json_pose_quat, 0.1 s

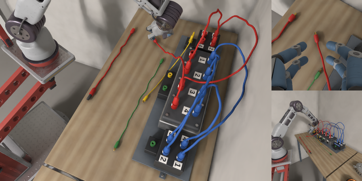R 704 -415 123, 38 37 -84, 77 -64 7, 40, tips 18 -28 146, 18 28 146, -18 28 147, -18 -28 147. Base. Camera 30 -827 852, 41 34 -85, 64 -77 1
{"arm": {"position": [0.704, -0.415, 0.123], "rotation": [0.089, -0.866, -0.416, -0.264], "gripper": 0.040, "thumb": [0.018, -0.028, 0.146], "index": [0.018, 0.028, 0.146], "middle": [-0.018, 0.028, 0.147], "ring": [-0.018, -0.028, 0.147]}, "base": [0.000, 0.000, 0.000]}

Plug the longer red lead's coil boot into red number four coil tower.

{"arm": {"position": [0.730, -0.397, 0.111], "rotation": [0.117, -0.872, -0.366, -0.303], "thumb": [0.018, -0.028, 0.147], "index": [0.018, 0.028, 0.147], "ring": [-0.018, -0.029, 0.147]}}
